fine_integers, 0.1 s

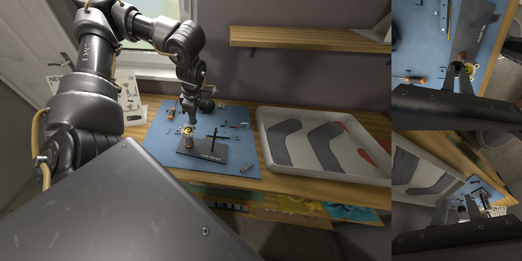R 540 -244 1098, 6 55 -83, -99 11 0, 38. L 405 321 1006, 1 0 -100, -90 -44 -1, 11. Base. Head 41 50. Camera 108 50 1401, 49 42 -76, 65 -76 0
54015,-24443,109825,-17686,19747,5409,3773,40473,32087,100616,-26647,16571,-80,1063,0,0,0,7088,8652

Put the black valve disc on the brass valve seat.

54054,-24382,109841,-17685,19752,5398,3773,37784,31839,99608,-26602,16770,85,793,1,0,3,7075,8652
